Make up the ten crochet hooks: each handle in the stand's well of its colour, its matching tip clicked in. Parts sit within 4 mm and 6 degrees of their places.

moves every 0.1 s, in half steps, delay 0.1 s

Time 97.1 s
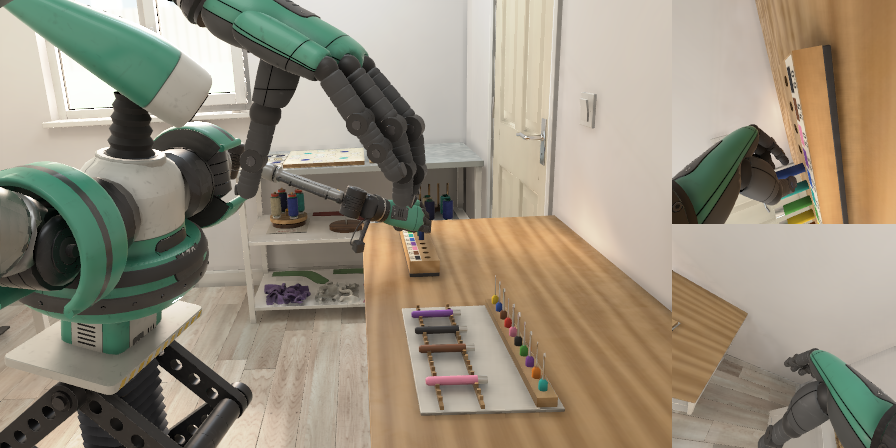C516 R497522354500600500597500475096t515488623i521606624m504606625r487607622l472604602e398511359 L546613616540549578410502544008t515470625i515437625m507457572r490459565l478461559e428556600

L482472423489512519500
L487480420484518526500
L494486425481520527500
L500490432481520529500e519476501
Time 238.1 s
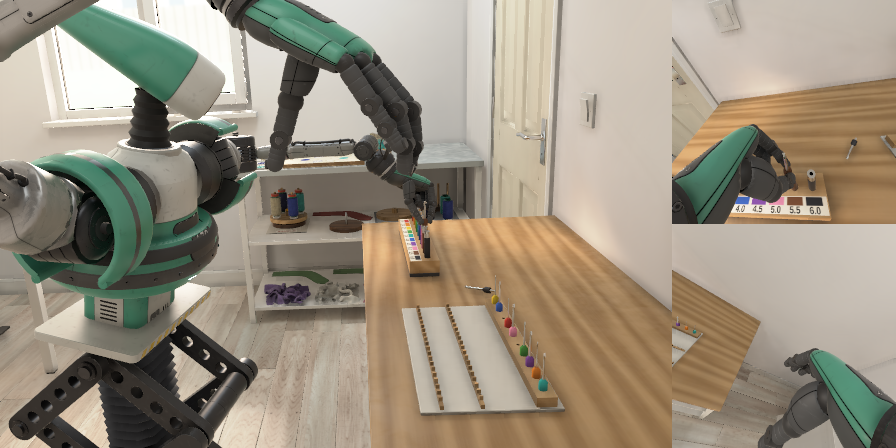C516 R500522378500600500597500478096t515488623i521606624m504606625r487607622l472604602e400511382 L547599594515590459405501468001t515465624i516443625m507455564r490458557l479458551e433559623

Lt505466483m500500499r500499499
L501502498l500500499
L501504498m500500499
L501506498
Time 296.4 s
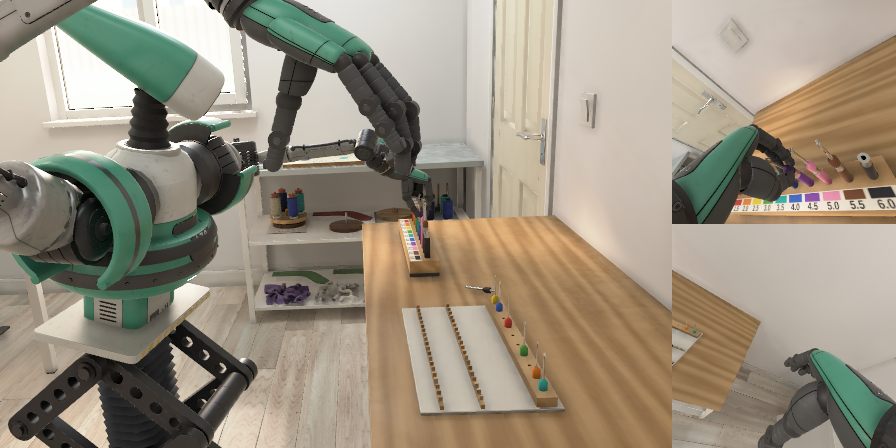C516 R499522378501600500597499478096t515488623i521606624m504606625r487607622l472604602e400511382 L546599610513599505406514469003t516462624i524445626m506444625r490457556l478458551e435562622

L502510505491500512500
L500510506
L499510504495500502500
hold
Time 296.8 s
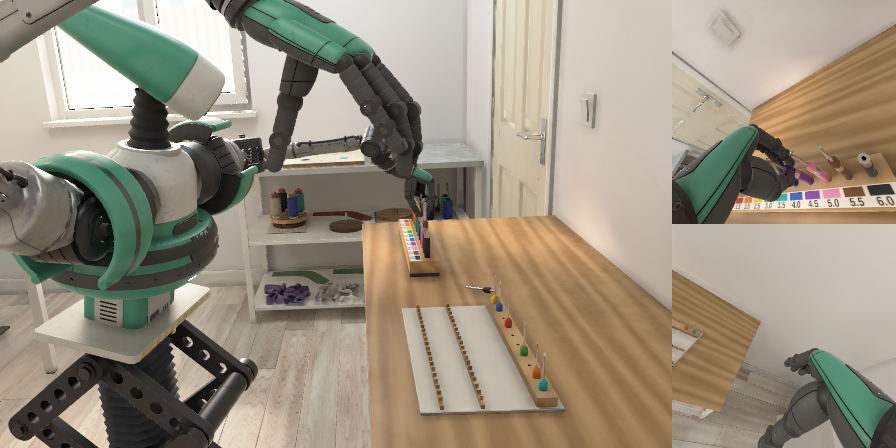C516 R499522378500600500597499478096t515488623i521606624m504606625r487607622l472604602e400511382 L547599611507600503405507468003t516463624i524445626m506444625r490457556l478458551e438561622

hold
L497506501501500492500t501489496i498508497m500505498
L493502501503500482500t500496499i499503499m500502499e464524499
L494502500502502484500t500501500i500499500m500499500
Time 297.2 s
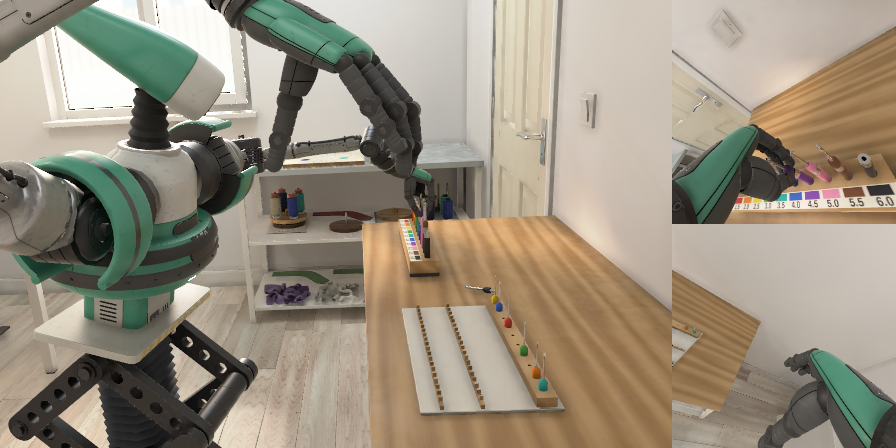C516 R500522378500600500597500478096t515488623i521606624m504606625r487607622l472604602e400511382 L547599610509600503406510468003t516463624i524444626m506444625r490457556l478458551e437561623

L496500499502506490500t500501500
L498500499504510491500t500502500i500498500m500498500
L500496500503512488500t500502500i500498500m500497500
L501494498503516486500t500506500i500493500m500493500r500501502l500501501
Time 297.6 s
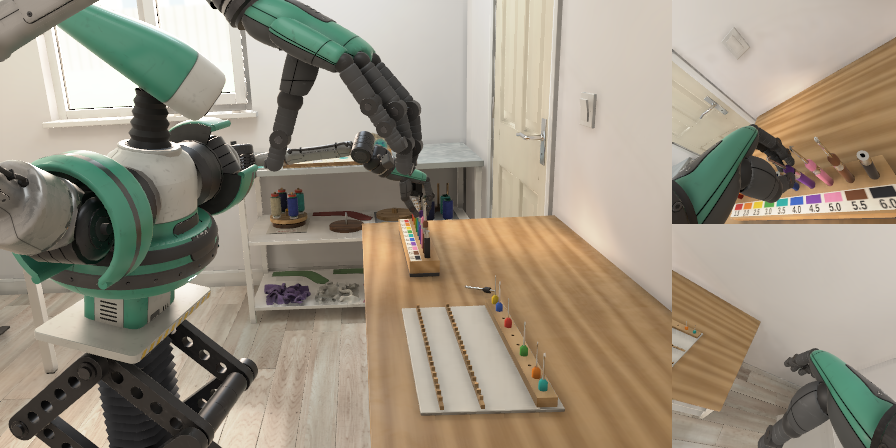C516 R500521378500600500597500478096t515488623i521606624m504606625r487607622l472604602e400511382 L546599611519598505406519472007t515465624i524442626m506443625r490457556l478458551e431565622

L500494500503516486500t500511500i500487499m500488500r500503503
L498496499504514489500t500516500i500484499m500485500r500502506l501502505
L498498499504510491500t500518500i500483499m501483500r500501504
Lt500519500i500483500m501482500r500500503l501502504
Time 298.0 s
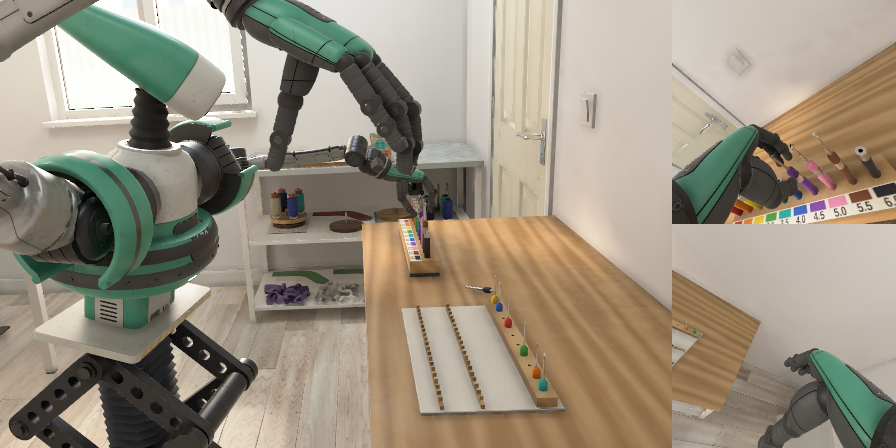C516 R500521378500600500597499478096t515488623i521606624m504606625r487607622l472604602e400511382 L546598610528596505406529483029t515475624i524431625m506431625r490460559l478460552e427567622

Lt500519500i500482500m501482500r500500502l500501504
Lt500514500i499486500m500486500r500500502l500500504
Lr500500502
Li500497500r500500502
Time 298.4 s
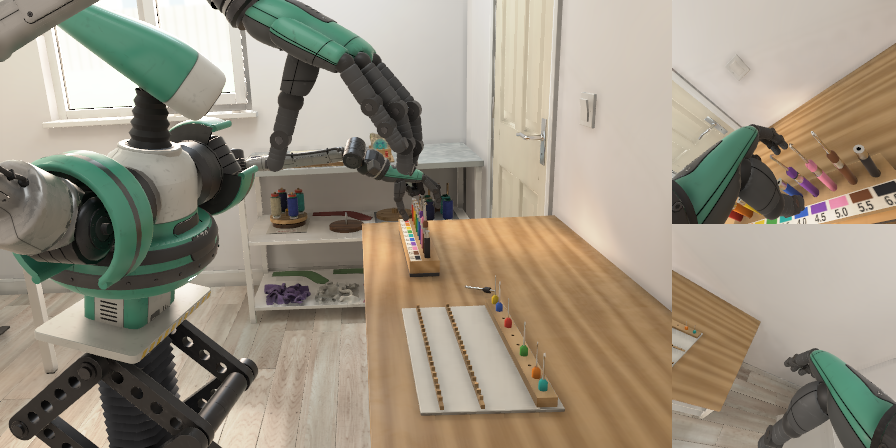C516 R500522378500600500597500478096t515488623i521606624m504606625r487607622l472604602e400511382 L546598610531595505406531485073t515497624i524409625m507409625r490460563l479461558e426567621

Lr500500502
hold
Lr500500501
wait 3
L500500500
hold
hold
L509508499500502500500
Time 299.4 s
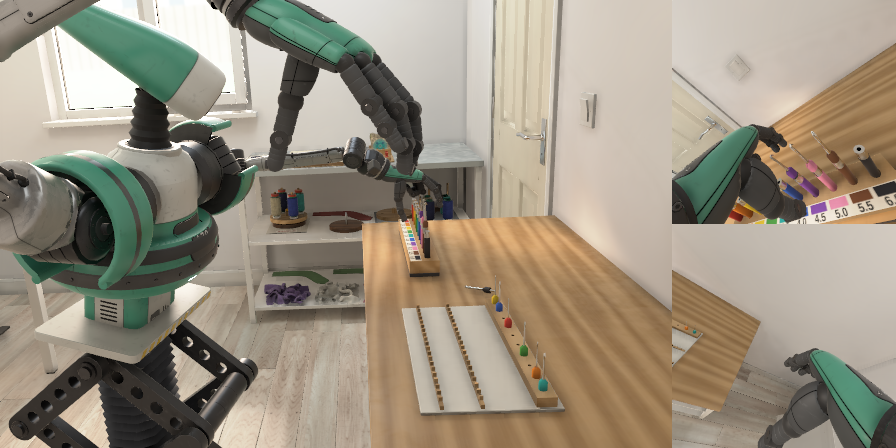C516 R500522378500600500597500478096t515488623i521606624m504606625r487607622l472604602e400511382 L547598610531595505406531485079t515500624i524406625m506406625r490460566l479461560e426567621

L516516498
L520526499
L520530499
L513528499e513500501
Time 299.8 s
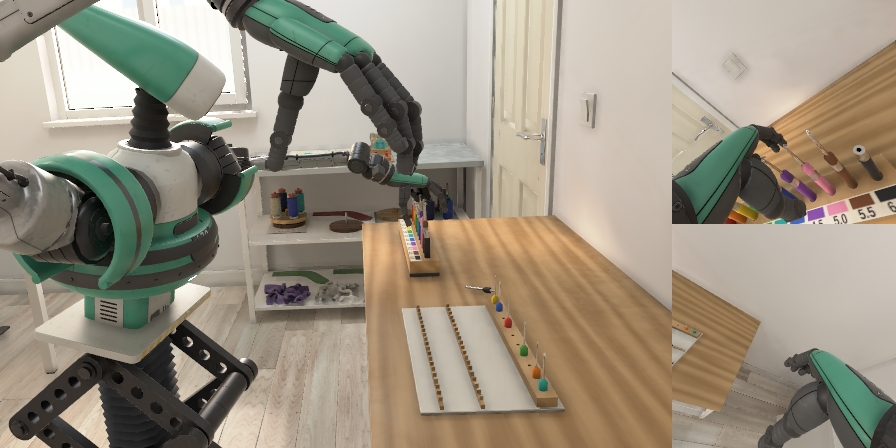C516 R500522378500600500597500478096t515488623i521606624m504606625r487607622l472604602e400511382 L550602610530595504406531486079t515500624i524406625m506406625r490460566l479461560e428566622

L504522500e503508499
L502516501
L500514500
L500514500
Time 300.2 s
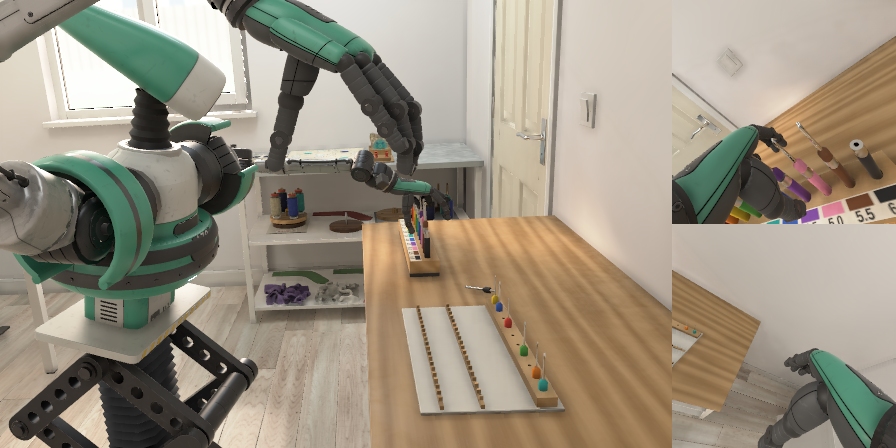C516 R500521378500600500597499478096t515488623i521606624m504606625r487607622l472604602e400511382 L551606610531595505406531486079t515500624i524406625m506406625r490460566l479461560e430566622

L500512500
L504510501
L506510502
L507514505
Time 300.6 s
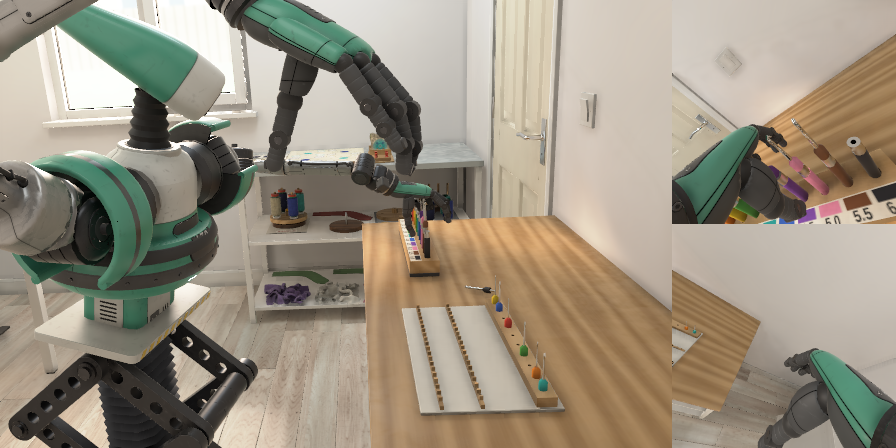C516 R499521378501600500597499478096t515488623i521606624m504606625r487607622l472604602e400511382 L552608610531595505406531486079t515500624i524406625m506406625r490460566l479461560e431566622

L507518505
L507522505
L504526506
L503528508
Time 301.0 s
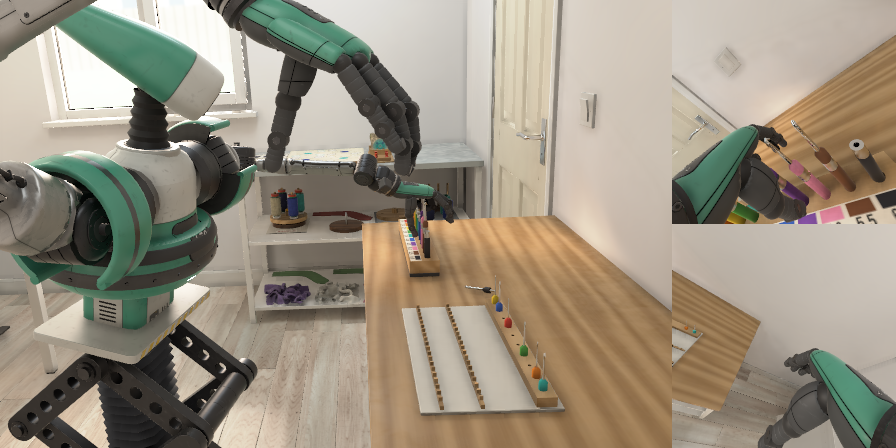C516 R499522378501600500597499478096t515488623i521606624m504606625r487607622l472604602e400511382 L553608610531595505406532486079t515500624i524406625m506406625r490460566l479461560e432565622

L502532512
L501534509
L500534506
L499536508
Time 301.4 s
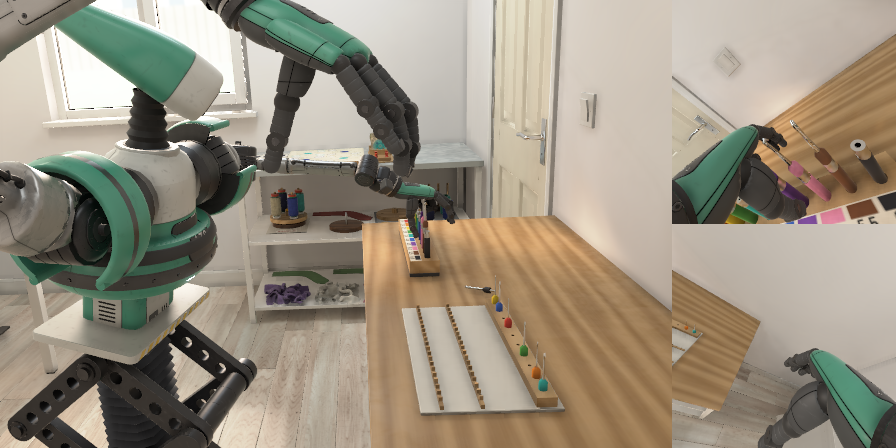C516 R499522377501600500597499478096t515488623i521606624m504606625r487607622l472604602e400511382 L554609610531595505406532487079t515500624i524406625m506406625r490460566l479461560e433565622

L500538511
hold
L500538511
hold
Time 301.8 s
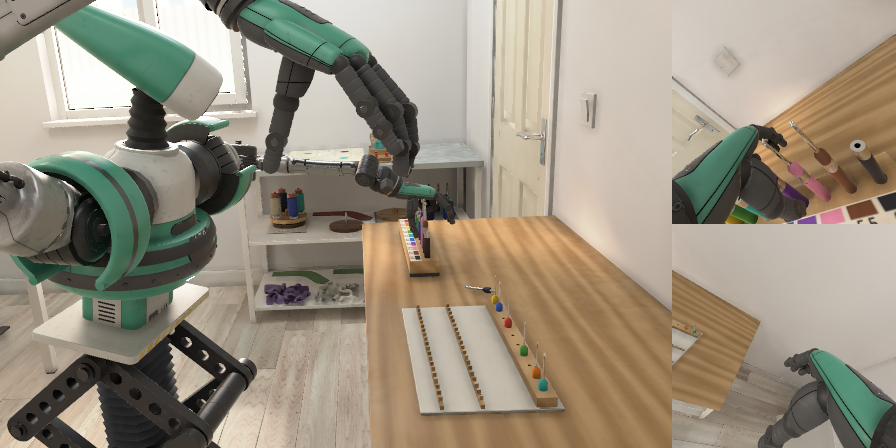C516 R499522377501600500597499478096t515488623i521606624m504606625r487607622l472604602e400511382 L554609610531595505406531487079t515500624i524406625m506406625r490460566l479461560e434564622

hold
L497538514
L495540517
L494542519
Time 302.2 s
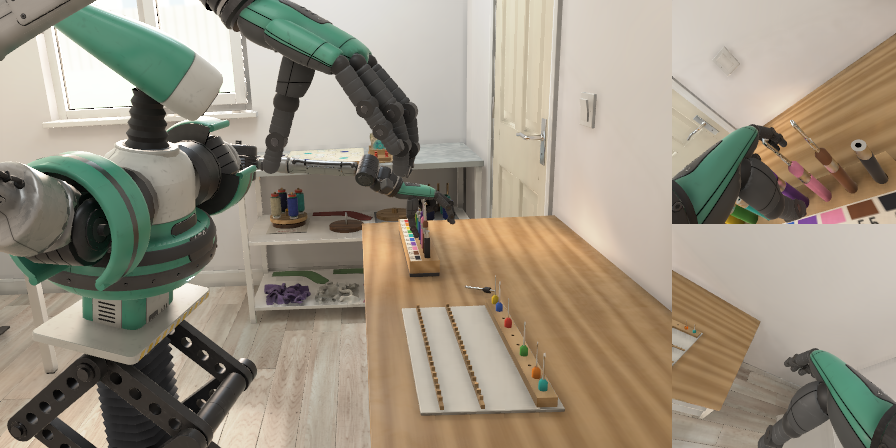C516 R499522377501600500597499478096t515488623i521606624m504606625r487607622l472604602e400511382 L554610611530595505406531487079t515500624i524406625m506406625r490460566l479461560e434564622

L495536517
L492536514
L491536512
L494536510
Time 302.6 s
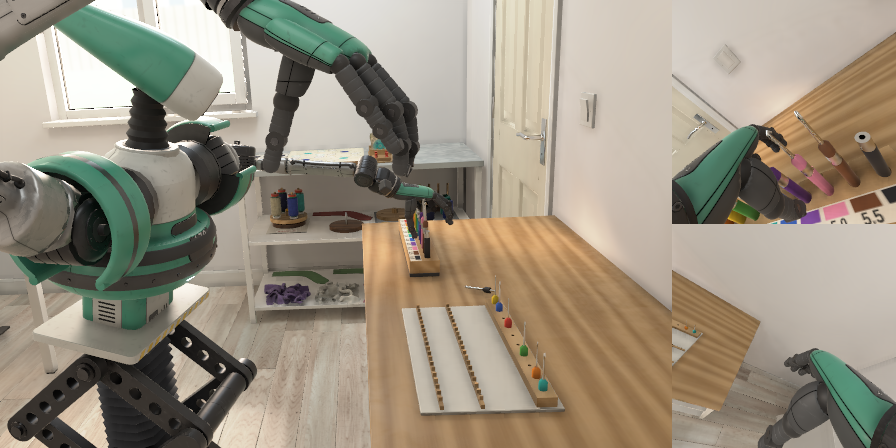C516 R499522377501600500597499478096t515488623i521606624m504606625r487607622l472604602e400511382 L553610612531595505406531487079t515500624i524406625m506406625r490460566l479461560e433565622

hold
hold
L498526506t500493500i500507500m500506500
L500516500t500488500i500513500m500512500
L501506498t500487500i500513500m500512500
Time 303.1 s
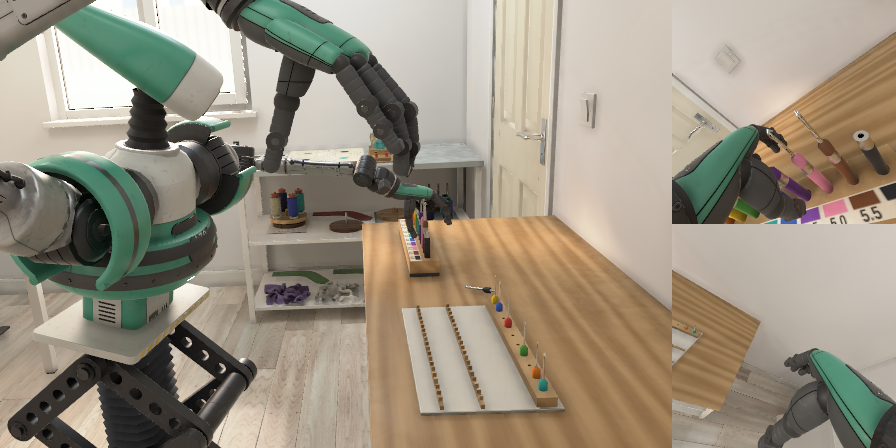C516 R499522377501600500597499478096t515488623i521606624m504606625r487607622l472604602e400511382 L552610612530595505406531486073t515497624i524410625m506409625r490460566l479461560e432565622

L500494496t500488500i500513500m500512500
L491480496t500501500i500512500m500512500e488510497
L484464496i500512500m500512500e482512497
L481450494i500512500m500512500e479506498
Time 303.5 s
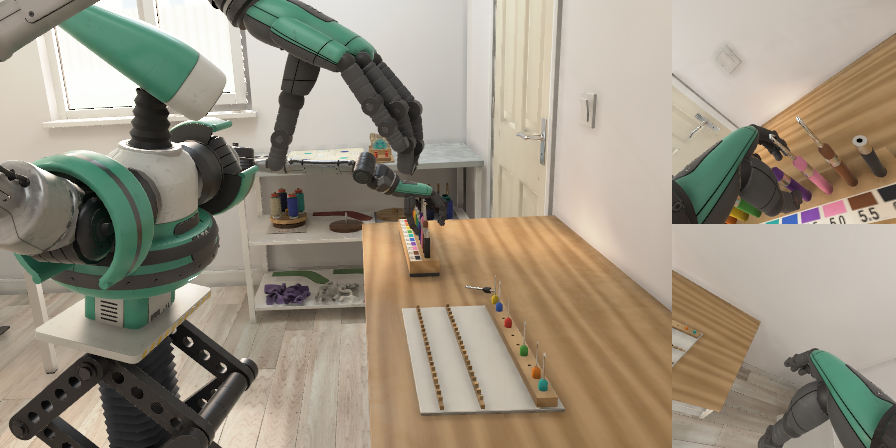C516 R500521378500600500597499478096t515488623i521606624m504606625r487607622l472604602e400511382 L552607611530595504406530486048t515489624i524427625m506425625r490460566l479461560e431565622

L481442494t500496500i500499500m500499500e486504499
L489430496t500487499i499500499m500500499r500500499l500500499e494502500
L496424499t500494500i500503500m500504500r500500501l501500500
L500422494t500493500i500504500m500504500
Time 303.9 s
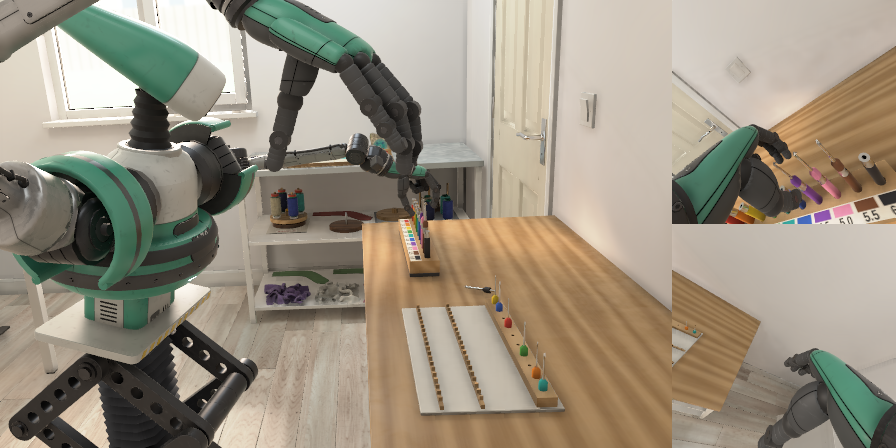C516 R500521378500600500597500478096t515488623i521606624m504606625r487607622l472604602e400511382 L548593610531595505406531486039t515485624i524431625m506430625r490460565l479461559e428567622

L504430484500502500500t500492501m500504501l500500501
L511444461501508503500t500487500i500502500m500503500
L518460434502514505500t500497500i500501500m500501500
L525478411502520505500t500493498i499506499m500506498r500500498l500500498
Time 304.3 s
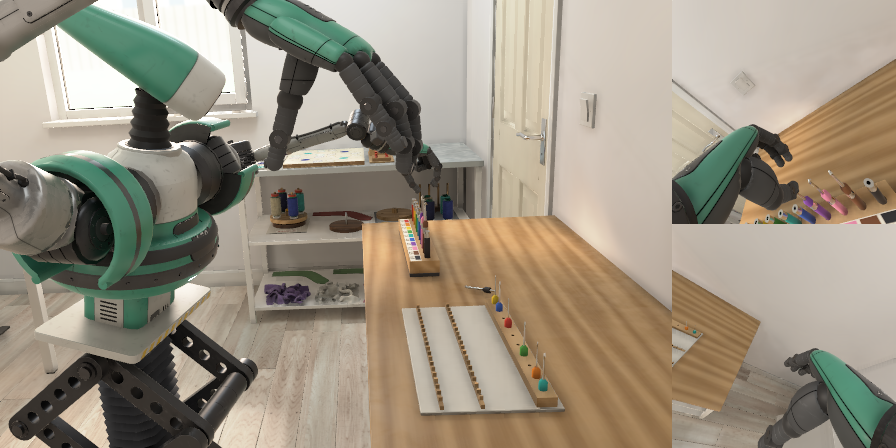C516 R500521378501600500597499478096t515488623i521606624m504606625r487607622l472604602e400511382 L549581606530595504406531488027t515477625i524435625m506435625r490460566l479461560e432564622

L528490397501526507500t500498500i500501500m500501500r499500500l500500499
L528496393503530508500t500497500
L528502391503532508500t501492498i500502499m500502499r500499499l500500499
L528508391503534510500t500499500i500499500m500499500r500499500l500500501
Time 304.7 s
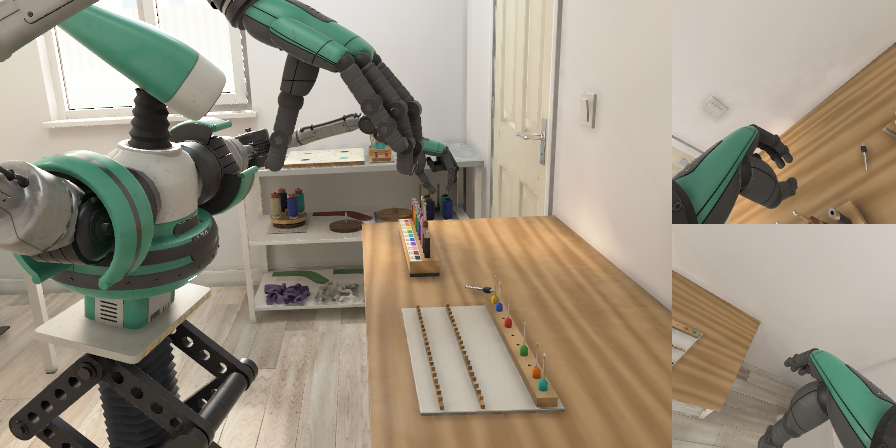C516 R500521378500600500597499478096t515488623i521606624m504606625r487607622l472604602e400511382 L555578583525597501404525509019t515472624i524437625m506437625r490460566l478461559e444557622

L528514393503536510500t500497500i500501500m500501500
L529520395504536510500t500494499i499503500m500503499r500500498l501500499
L529528395504536510500t501485495i499507498m500507497r500500497l501500497e577464468
Re497496501 L529532395503536510500t499503501i500498501m500498501r500501501l501500500e574462461
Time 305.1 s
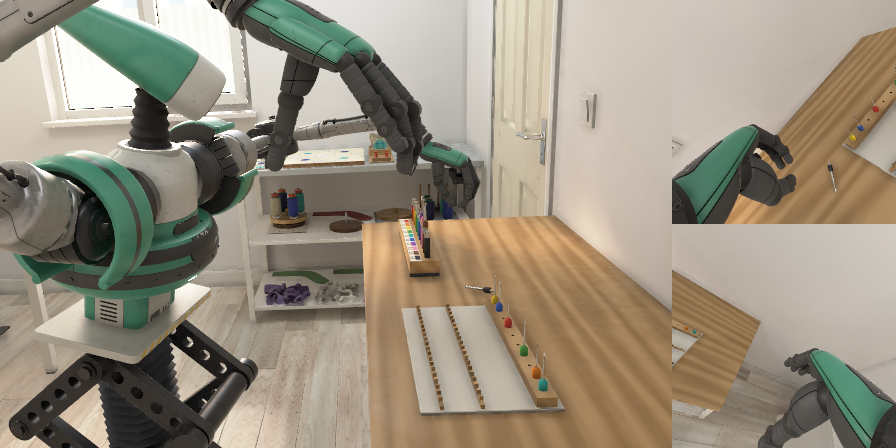C516 R500521378500600500597499478096t515488623i521606624m504606625r487607622l472604602e400511382 L561581560517599498408517534010t516466623i523440625m506440624r490459565l479461559e460549618

L526534396503536510500i501495501m500495502r500500502l500500502e574466454
L525536398503534508500t499510503r500500502l500500502e575474448
L527540399503532508500t500504501e573482441
L527542401501530507500e572488434
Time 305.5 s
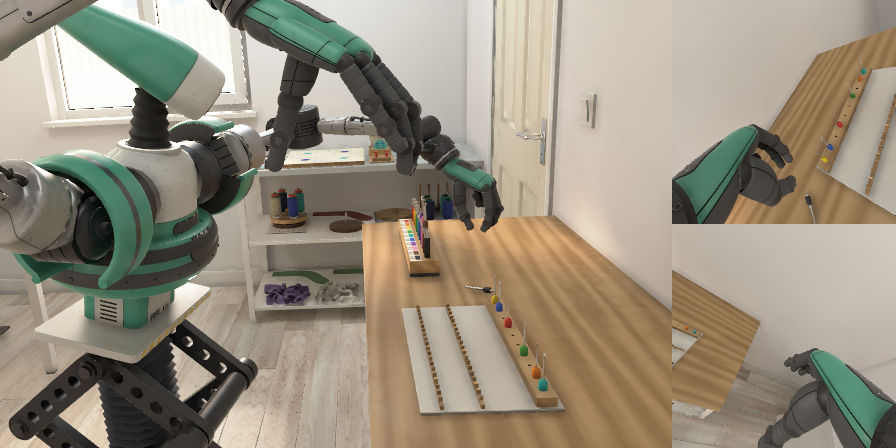C516 R500522378500600500597499478096t515488623i521606624m504606625r487607622l472604602e400511382 L567589538510600498419509558017t515469624i524437625m506437625r490460566l479461559e476542608

L524548406501526507500
L519548426500520504500
L513548451501514503500
L508538475
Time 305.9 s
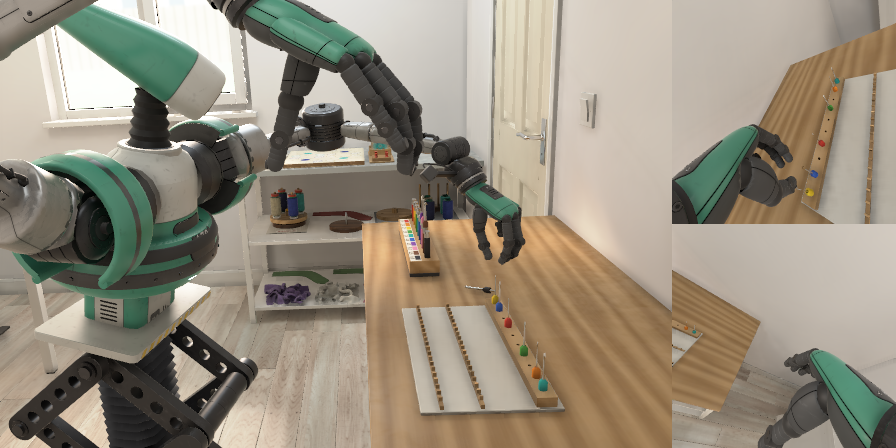C516 R500522378500600500597499478096t515488623i521606624m504606625r487607622l472604602e400511382 L571597521504600498429504570019t515470624i524436625m506436625r490460566l479461559e490541594

L504526491498502499500
L500518500
L499510502
hold
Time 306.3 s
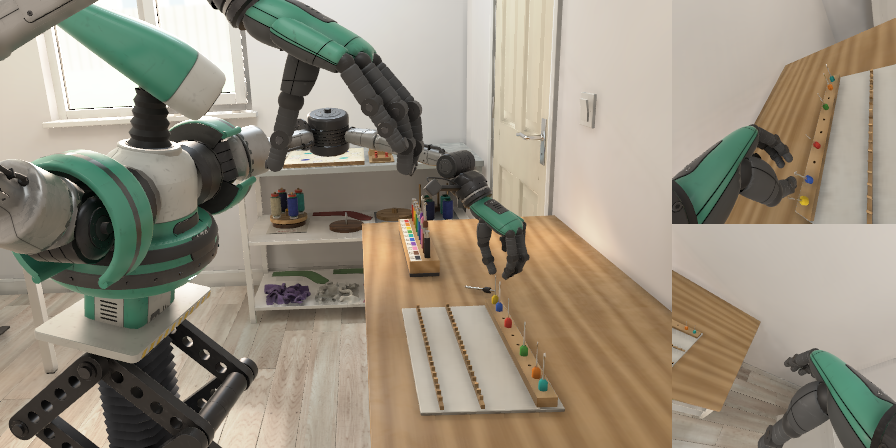C516 R500521378500600500597499478096t515488623i521606624m504606625r487607622l472604602e400511382 L572604518504600497431505573019t515470624i524436625m506436625r490460566l479461559e492544591

hold
hold
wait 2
L497520501
L497542501
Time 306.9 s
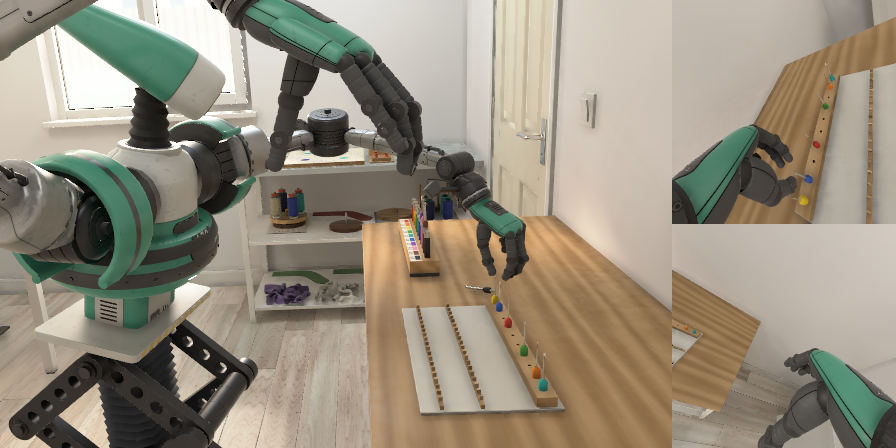C516 R500522378500600500597500478096t515488623i521606624m504606625r487607622l472604602e400511382 L572604518504600497431505572019t515470624i524436625m506436625r490460566l479461559e492544592

L497558501e507514494
L500560500
L500550500500498500500
L500536500
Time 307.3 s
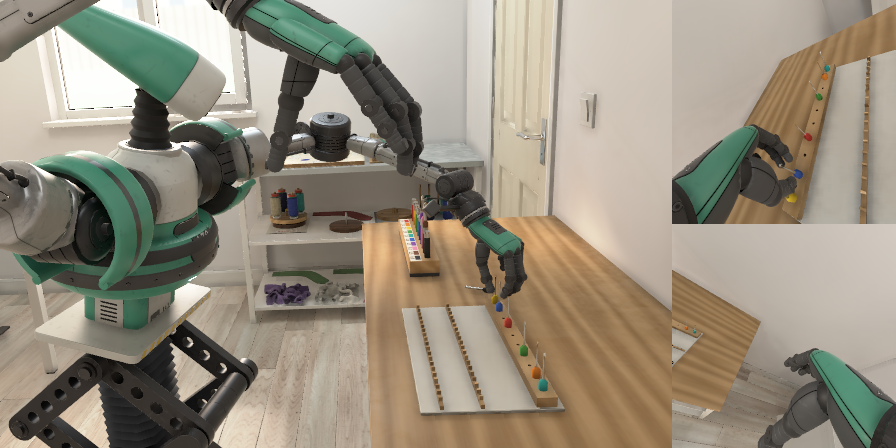C516 R500522378500600500597500478096t515488623i521606624m504606625r487607622l472604602e400511382 L572614518504600498431504572019t515470624i524436625m506436625r490460566l479461559e493547591

L498522499500500500500
L500512500
L500504500
hold
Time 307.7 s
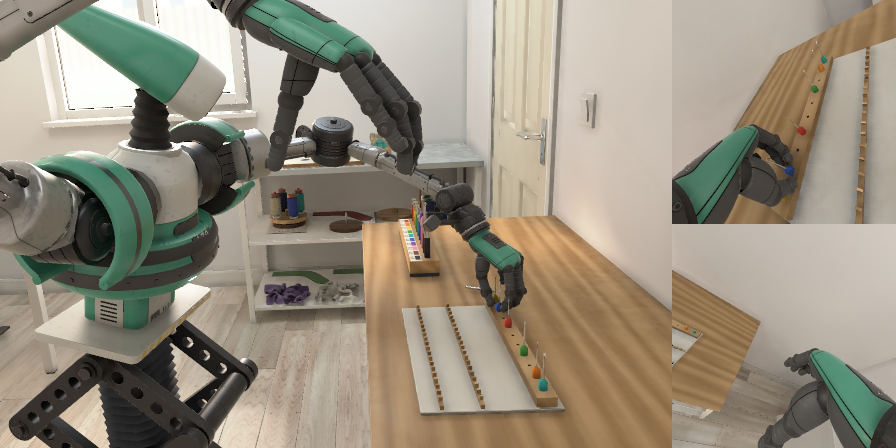C516 R500521378500600500597499478096t515488623i521606624m504606625r487607622l472604602e400511382 L572621518504600498431504572019t515470624i524436625m506436625r490460566l479461559e494549590

hold
hold
Lt500494500i500504500m500505500
hold
Li500505500m500505500
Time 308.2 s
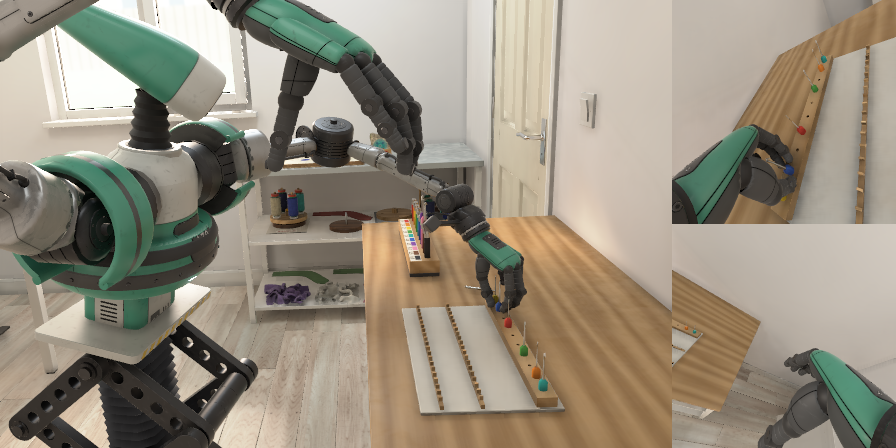C516 R500522378500600500597500478096t515488623i521606624m504606625r487607622l472604602e400511382 L572621518504600498431504572014t515468624i524438625m506439625r490460566l479461559e494550590

Lt500495500i500505500m500505500
Lt500496500i500505500m500505500
Lt500501500i500505500m500501500
Lt500495498i499502499m500502498
